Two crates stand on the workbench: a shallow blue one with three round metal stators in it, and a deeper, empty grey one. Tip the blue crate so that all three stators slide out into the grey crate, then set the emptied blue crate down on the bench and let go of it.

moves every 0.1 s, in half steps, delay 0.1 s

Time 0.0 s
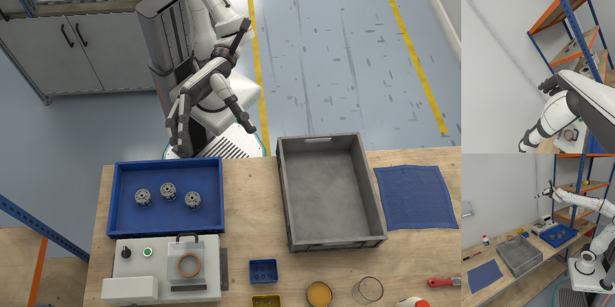C560 R487672360529531409407489466136t521485675i530648677m506649678r482650673l460647646e461682524

hold
R499492492503496506500t500506501i500494501m500494500r500494500l500496502
R499480478506492513500t500511501i500489501m500488500r500488500l500492504
R496474466507486521500t500511501i500488501m500488500r500488500
R493476463509482527500t500512500i500489500m500488500r500488500
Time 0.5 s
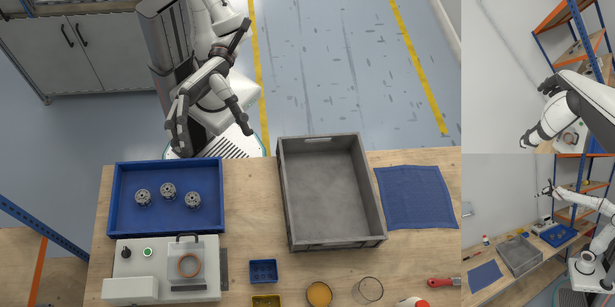C560 R487669356532537413410482460121t521495677i530637678m506638678r482639673l460640649e464681521

R486480467512482529500t500512500i500489500m500488500r500488500l501497502
R479488474510482531500t500512500i500490500m500488500r500488500l501496502
R474498481510480531500t500512500i500489500m500488500r500488500
R468506486510480531500t500511500i500489500m500488500r500488500l500494503
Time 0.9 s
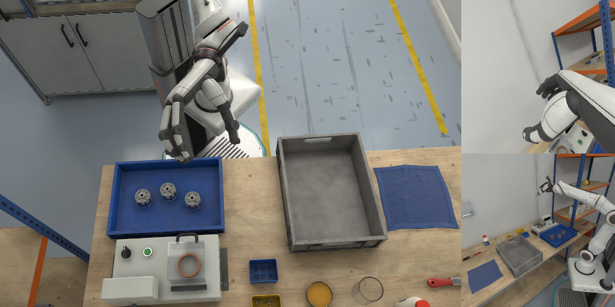C560 R483668350534552422423467445092t521510677i530623678m506623678r482623673l461636651e469680517

R465512492510482529500t500510500i500489500m500488500r500488500l500492503
R462520499510482529500t500510500i500489500m500488500r500488500l500491503
R458528505510482529500t500509500i500488500m500489500r500490500l500490501
R457532509509482527500t500509500i500495500m500495500r500495500l499492500
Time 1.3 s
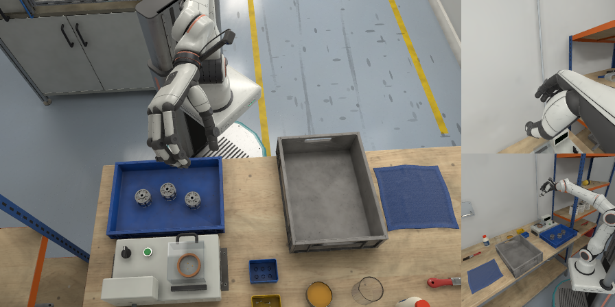C560 R475672350531565431441457432064t521523677i530608678m506607678r482608673l461623656e472679516

R455536512509482527500t500499500i500498500m500499500r500497500l499493499
R455542514510482529500t501509499i500493499m500496499l500491499
R454548518510482529500t500501500i500498500m500498500l500500499
R452552522510482529500t500505500i500496500m500498500l500497500
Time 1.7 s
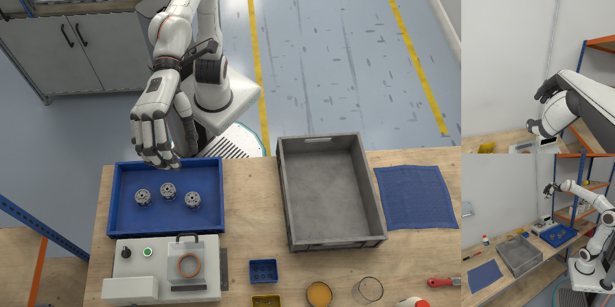C560 R465682353525576440460452422052t522530676i530602678m506603677r482605673l461612655e476679516

R451558526510482529500t499499500i500502500m500501500l500495500
R449564528512482531500
R447568531512482531500
R446572533512482529500
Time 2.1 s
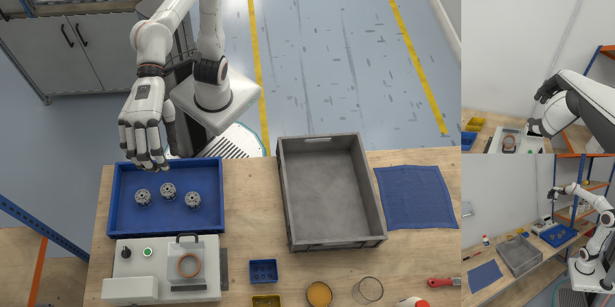C560 R453697360515585449482452414054t521529676i530604678m506604677r482605673l461608655e479679516

R446578537509484527500
R446580539509486523500
R447582541508488517500
R447582541508492513500
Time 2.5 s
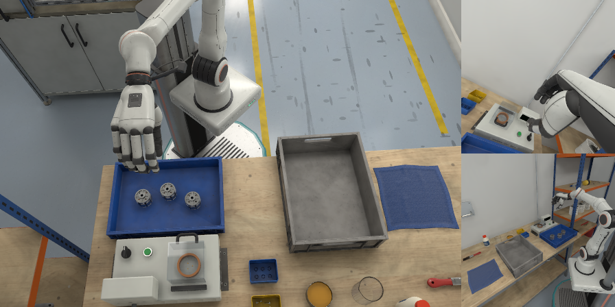C560 R441714368505589455500455411054t521529676i530604678m506604677r482605673l461608655e483680516

R447584543505494509500
R449584545
R451586544502500504500
R453588544
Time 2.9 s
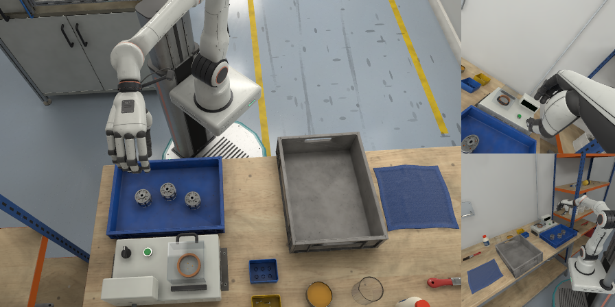C560 R429733378503590456504456410054t521529676i530604678m506604677r482605673l461608655e487680514

R455586544
R455586544
R455586546
R457588548
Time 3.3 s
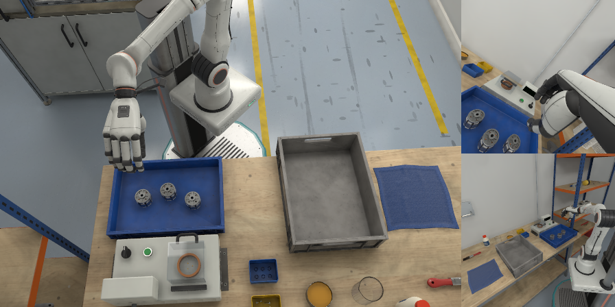C560 R419752388502590457504457410054t521529676i530604678m506604677r482605673l461608655e487679509

R461588547
R462590549
R464588549
R466586549
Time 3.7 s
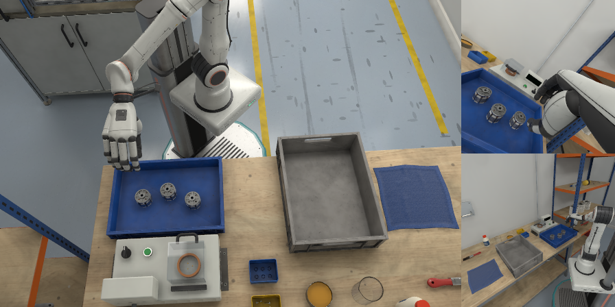C560 R411771399502590457504457410054t521529676i530604678m506604677r482605673l461608655e480678501

R469576544
R476556535
R485538526
R496516513
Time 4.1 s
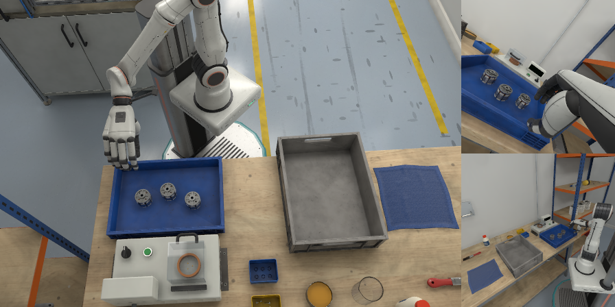C560 R406784407502590457504457410054t521529676i530604678m506604677r482605673l461608655e472677496

hold
hold
hold
hold
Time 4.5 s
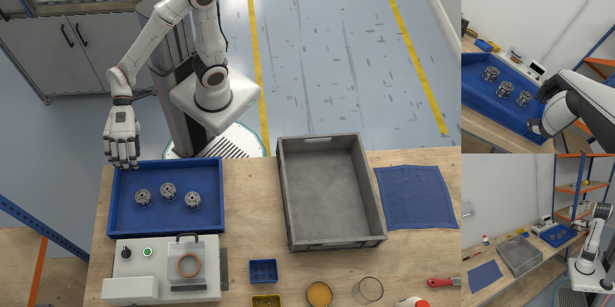C560 R405784407502591458504458409054t521529676i530604678m506604677r482605673l461608655e472677496

hold
hold
R506514503
R511530505
R509544505
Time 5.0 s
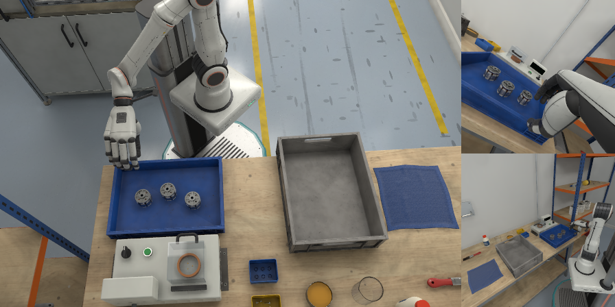C560 R406788408502591458504458409054t521529676i530604678m506604677r482605673l461608655e470677496

R506550503t500502500i500498500m500498500r500497500l500497500
R504548501t500504500i500495500m500496500r500495500l500495500
R502542502r500495500l500495500
R502534502t500504500i500495500m500496500r500495500l500495500
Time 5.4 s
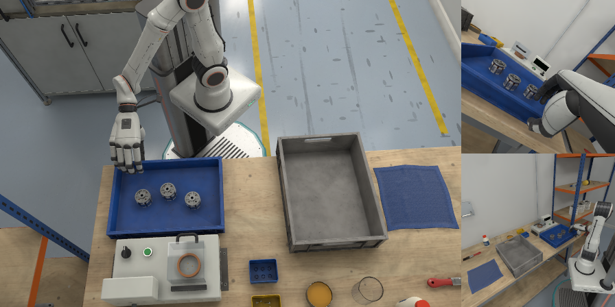C560 R407798408502591458504458410047t521532676i530600678m506601677r482600673l461603655e462678492

R502528502t500503500i500495500m500496500r500495500l500495500
R502516500t500503500i500495500m500496500r500495500l500495500
Rt500503500i500495500m500496500r500495500l500495500
Rt500504500i500495500m500496500r500495500l500495500
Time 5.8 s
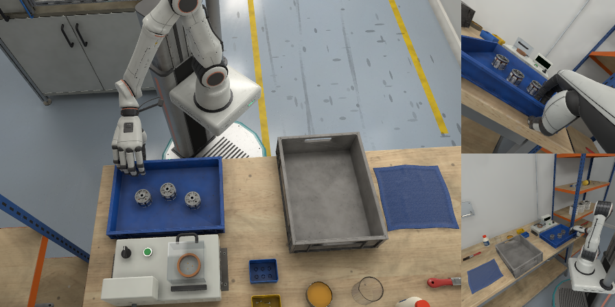C560 R407802408502591458504458409038t521535676i530594678m506596677r482594673l461597655e459678491

Rt500504500i500495500m500496500r500495500l500495500
Rt500504500i500495500m500496500r500495500l500495500
Rt500499500i500495500m500496500r500495500l500495500
Ri500495500m500496500r500495500l500495500
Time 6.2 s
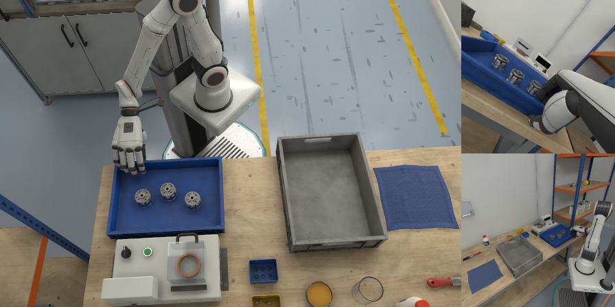C560 R407802408502591458504458409030t521538677i530587678m506591677r482588673l461590655e459678491

Rt500499500i500495500m500496500r500495500l500495500
Ri500495500m500496500r500495500l500495500
Ri500495500m500496500r500495500l500495500
Ri500495500m500496500r500495500l501495500
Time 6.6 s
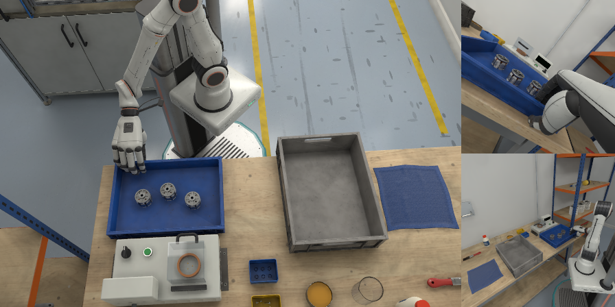C560 R407802408502591458504458409025t521537677i530581678m506586678r482581673l460584655e459678491

Ri500495500m500496500r500495500l501495500
Ri500494500m500496500r500495500l500495500
Rm500496500r500496500
Rm500496500l500501500
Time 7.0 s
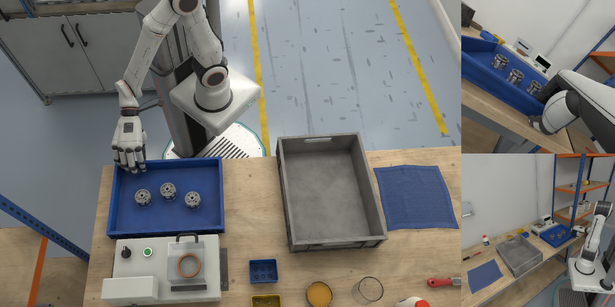C560 R407802408502591458505458409019t521537677i530574678m506580678r482575673l460579655e459678491

Rm500496500
Rm500496500
Rm500496500
Rt500512498i500496498m500500499r500496500l500499500
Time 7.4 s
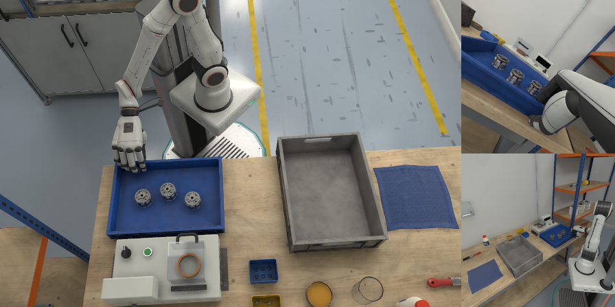C560 R407802408502591458505458409016t521537677i530573678m506575678r482574673l461581655e459678491

Rt502526494i499489496m500497498l500498499
Rt503535489i499484493m500495496
Rt503528491r501494497l501498499
Rt503529490i498482493m500495498r501493497
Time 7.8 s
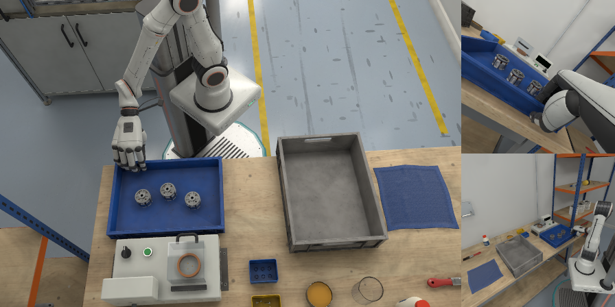C560 R407802409502591459504459409004t522547675i531571677m506573675r482573674l461580655e460678491

Rt503530489
Rt503532488i497481492m501494498
Rt504534487i498479491m501494498
R500498500
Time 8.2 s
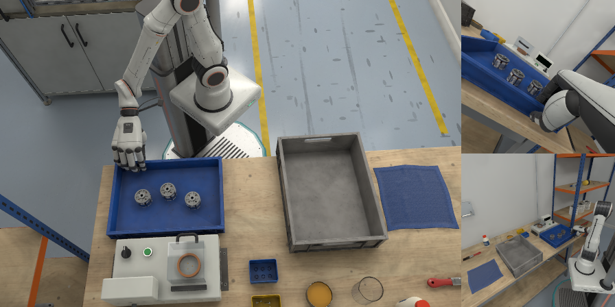C560 R407802408502592460504460408003t521547676i526570677m506571676r482572673l461580655e460678491

R500488500497500504500t505535486i502478491l500499500
R500472500499500506500
R502452500499500508500
R502434500501498512500
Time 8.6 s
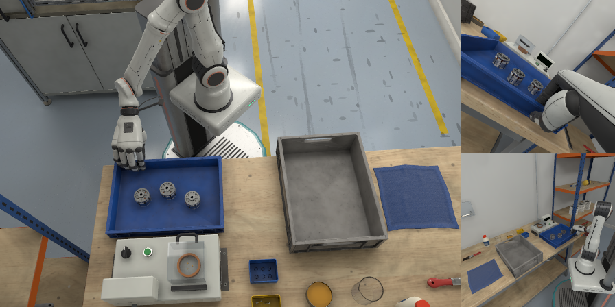C560 R407798408498593464505464407002t520546676i526569677m506570676r482570673l461579655e467677494

R504418500506498515500
R504402500510498517500
R506402497510498517500t506537486i501481492m500497499l501499500
R504412498508498517500
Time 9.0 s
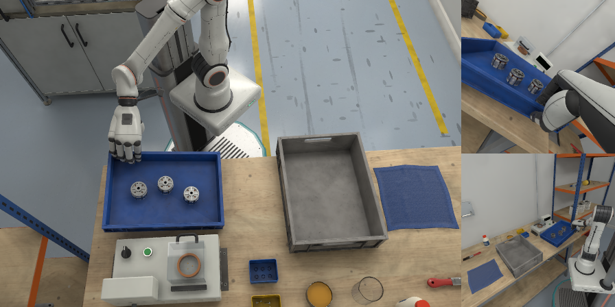C560 R407780409485595473510475404001t519546676i527568677m506570675r482570673l461579655e485678505

R505424495508498515500
R505426495508498513500
R505426493508498513500
R505428493508496513500
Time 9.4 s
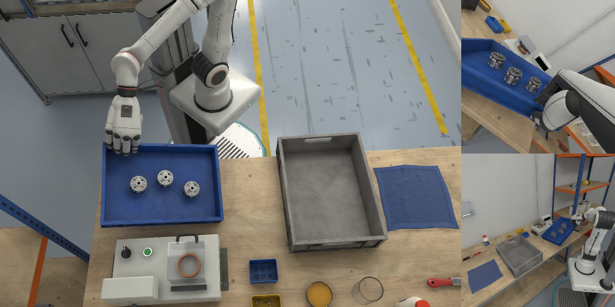C560 R406765408473595482513485402001t520547676i530568677m506570676r482571673l462579655e493681513

R507430489508496513500
R506432487508496513500
R508432483508494513500t507536485i498483492l499498500
R508430481510494515500
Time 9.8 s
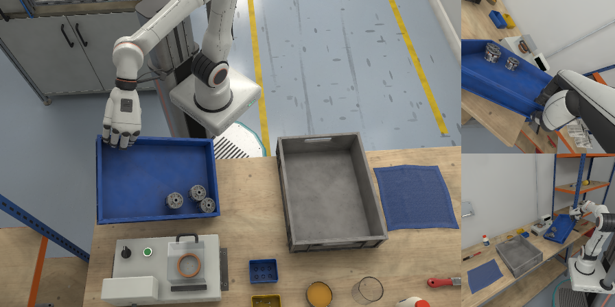C560 R407751406462592490517496402000t520548676i531568677m506570676r482571673l461578655e492682517

R505418475513492521500
R508416469517492524500t506534486m500495497l501497499
R512418464518492528500
R516420464518490528500
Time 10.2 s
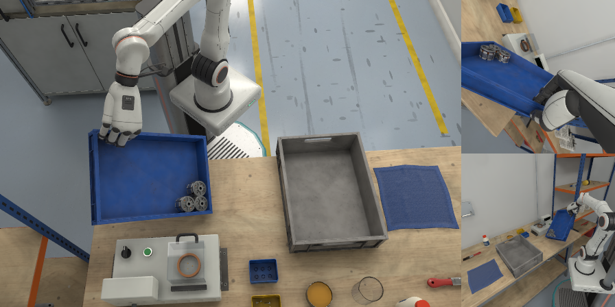C560 R408734400446584499522514403000t522550675i534568677m506571676r482572673l461577655e485681518

R522428465518488528500
R530432462516488530500
R547442456516490530500t504533487i493480491r501494497l501499500
R564448450514490531500
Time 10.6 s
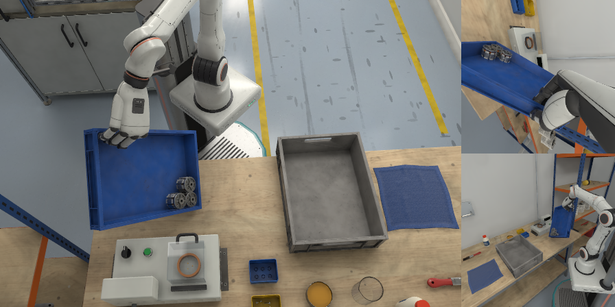C560 R413719391428570505524532408000t523550675i534569678m506571676r482571673l462577655e477679513

R582460448514490529500
R590464449513488527500
R593470454511488523500
R598472460509488523500i493479490r501495498
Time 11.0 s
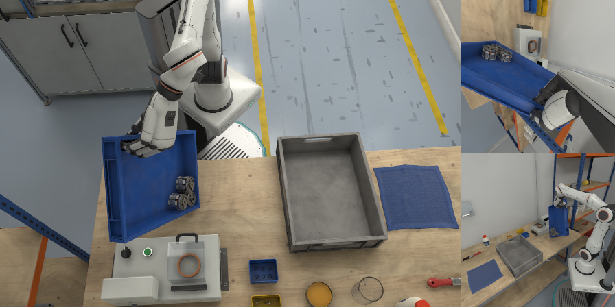C560 R432711380415552506523547415000t523550675i534569678m506570676r482571673l463576655e472677503

R601470471509488521500
R602464481506486517500
R598458496503482512500
R600452510501478506500t504531487i497476489
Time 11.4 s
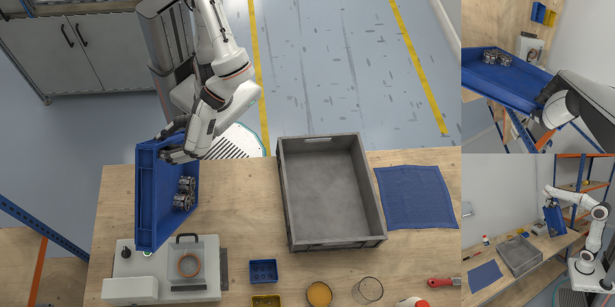C560 R453705374408539499524555420000t523551675i530571678m506571676r482571673l463577655e473677495

R599448522500476502500
R598446528500474498500
R594450531500472498500m501493497l499499500
R592450531498472498500
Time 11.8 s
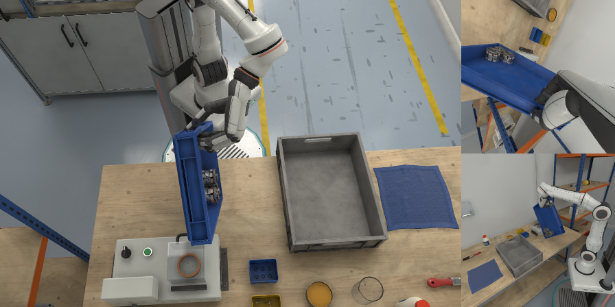C560 R475695378409537481538556427000t523552675i528571678m506572677r482571673l462576655e471677498

R590450531498472498500
R590448529500472498500
R592448529500474498500t502530488m500493496r501493497l500498499
R592450529500476498500
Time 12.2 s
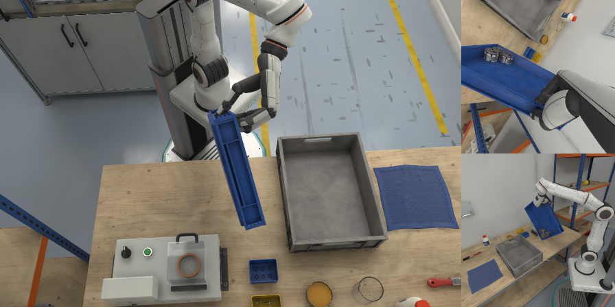C560 R496686383415537462553556436000t523552675i528571678m507571677r482571674l462576655e471677498

R594450529498478498500
R592450527498482498500
R594452527500486498500
R594460525500492498500
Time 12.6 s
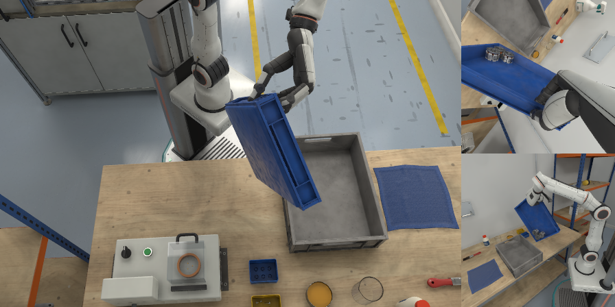C560 R517677389421537451561556445000t523552675i528571678m506571676r482571673l462575655e477677493

R596472525498496498500
R598482524
R588488524t501529488i499475489
R577492521
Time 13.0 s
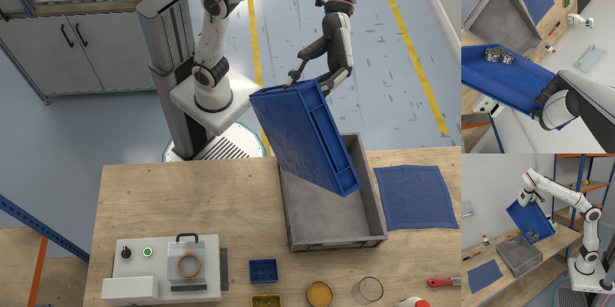C560 R539673394423537449563556446000t523552675i528571678m506571676r482571673l462575655e491680485

R562494517
R550494514
R537494510
R523494505
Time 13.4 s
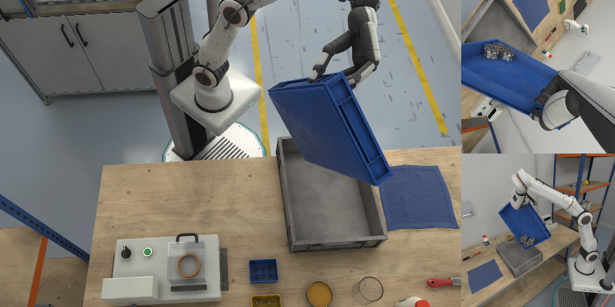C560 R551674397423537449563556446000t523551675i529570678m506571676r482571674l463575654e503684482

R508494501t500530487l499500500
hold
R496492500500500498500
hold
